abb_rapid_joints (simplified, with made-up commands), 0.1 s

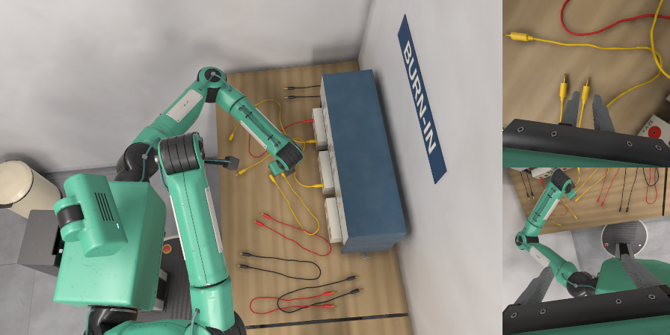R joints 128 -1 -59 83 -53 103 -83, 314 147 650, -3 26 -97, 11 -96 -26, 110. L joints 57 63 -73 108 69 -96 166, 495 397 56, -12 20 -97, 85 52 0, 22. Torso joints 706. Base. Camera 529 -246 1611, -9 38 -92, 100 5 -8
T_ROB_R: MoveAbsJ [127.7,-1.1,-59.5,82.6,-53.2,102.8,-83.1], v10, fine, tool0;
T_ROB_R: g_MoveTo 110.0;
T_ROB_L: MoveAbsJ [57.3,62.7,-72.8,108.2,69.0,-96.0,165.9], v10, fine, tool0;
T_ROB_L: g_MoveTo 21.6;
Set_torso [705.9];
Set_base [0.0,0.0,0.0];

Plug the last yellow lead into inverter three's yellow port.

T_ROB_R: MoveAbsJ [127.6,-1.0,-59.5,82.8,-53.3,102.7,-83.0], v10, fine, tool0;
T_ROB_L: MoveAbsJ [57.1,62.2,-74.7,107.1,68.2,-93.9,165.8], v80, fine, tool0;
Set_torso [707.2];
